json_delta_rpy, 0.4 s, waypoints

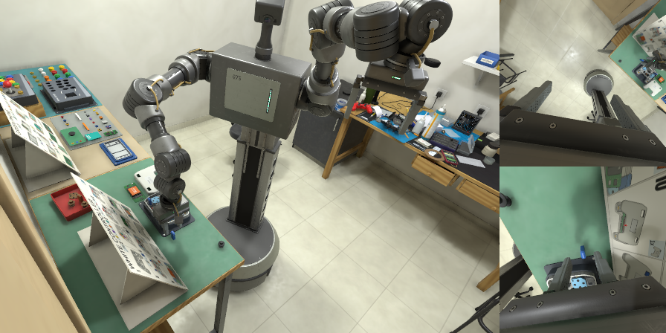R 578 -73 64, 0 0 -100, 89 -45 0, 42. L 481 412 617, 0 0 -100, 0 -100 0, 110. Camera 1126 328 914, -74 -21 -63, -37 92 12

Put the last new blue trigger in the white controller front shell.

{"right": {"position": {"x": 0.5, "y": -1.2, "z": -28.4}, "rotation": {"roll": 0.0, "pitch": 0.0, "yaw": 0.1}, "grip": 0.19}, "left": {"position": {"x": -0.2, "y": 0.2, "z": 0.0}}}
